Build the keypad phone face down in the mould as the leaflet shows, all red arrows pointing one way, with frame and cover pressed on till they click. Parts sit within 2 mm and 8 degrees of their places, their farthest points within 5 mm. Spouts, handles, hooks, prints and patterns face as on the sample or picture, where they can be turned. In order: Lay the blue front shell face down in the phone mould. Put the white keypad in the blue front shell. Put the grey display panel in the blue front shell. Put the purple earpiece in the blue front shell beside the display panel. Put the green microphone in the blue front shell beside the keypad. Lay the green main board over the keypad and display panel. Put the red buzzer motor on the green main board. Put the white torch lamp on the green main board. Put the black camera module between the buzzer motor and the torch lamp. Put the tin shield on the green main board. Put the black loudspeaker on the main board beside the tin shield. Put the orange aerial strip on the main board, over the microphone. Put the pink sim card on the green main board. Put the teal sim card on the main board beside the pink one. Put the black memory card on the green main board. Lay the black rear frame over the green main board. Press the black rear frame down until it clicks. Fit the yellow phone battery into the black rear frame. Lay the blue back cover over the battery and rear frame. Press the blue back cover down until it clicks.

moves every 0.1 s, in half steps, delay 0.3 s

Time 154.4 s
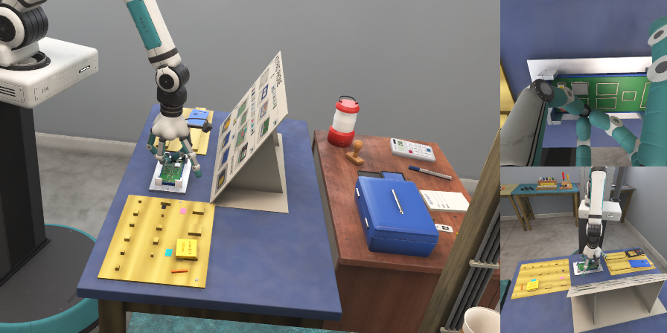C531 R468692565501600501417501444012t500487632i604466636m509512633r492511633l393465634e414544578

hold
hold
hold
Rt500501500i500500501m499498498
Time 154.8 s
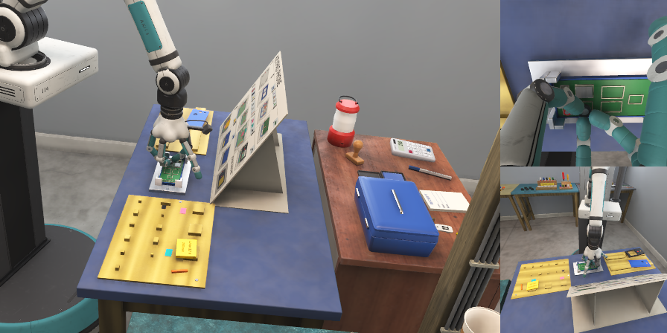C531 R468693565501600501417501444012t500487632i604466636m509512633r492511633l393465634e415544578

R497498497
hold
R497498497t500502499i502500498m500498499
Ri503499497
Rt500502498
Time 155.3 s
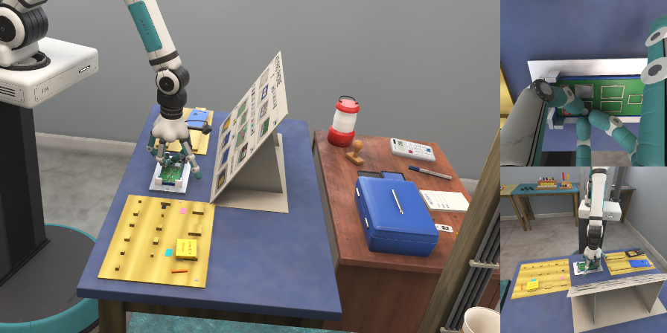C531 R468693565501600501417501444012t500486633i605466636m508512632r492511633l393465634e415544578

Rm499499499
R497500499503500497500
R497502499506500492500
R496502499506500492500
